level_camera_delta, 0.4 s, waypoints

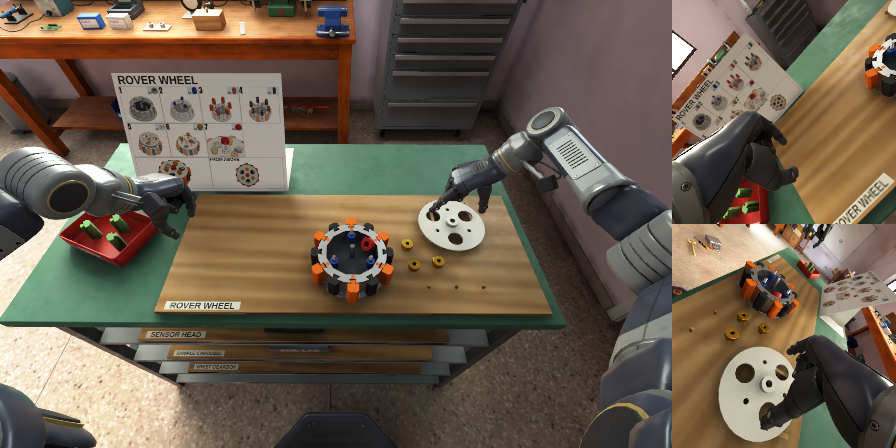R 288 554 476, -2 100 -1, -100 -2 1, 71, tips 15 -12 123, 15 105 124, 6 43 74, -10 40 66, -21 40 60. L -294 464 366, 0 100 0, -26 0 -96, 23, tips 15 -20 125, 15 -73 126, 7 -44 74, -10 -40 66, -21 -39 60. Base. Head 0 52. Camera 637, 0 79 61, 100 0 0

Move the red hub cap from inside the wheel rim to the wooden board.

R495465498499503500470t500521502i500476502m500500500r500500500l500500499 L500500500500500500499t500500500i500500500m500501500r500500500l501500500 B500500500 E500500
